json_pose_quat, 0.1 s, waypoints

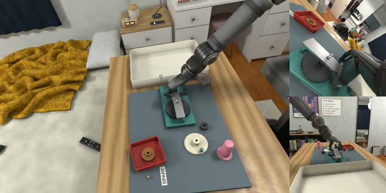R 583 13 70, 1 2 -100, 100 -3 1, 17, tips 13 18 91, 14 58 92, 5 38 53. Base. Camera 669 484 634, 6 -66 -75, -99 7 -14
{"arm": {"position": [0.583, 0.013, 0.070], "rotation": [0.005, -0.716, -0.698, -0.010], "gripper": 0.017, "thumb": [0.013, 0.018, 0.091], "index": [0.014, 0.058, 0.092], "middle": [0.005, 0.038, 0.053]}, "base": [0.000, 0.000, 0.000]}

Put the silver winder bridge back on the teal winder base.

{"arm": {"position": [0.583, 0.013, 0.054], "gripper": 0.002, "thumb": [0.013, 0.028, 0.087], "index": [0.017, 0.044, 0.086], "middle": [0.005, 0.037, 0.053]}}
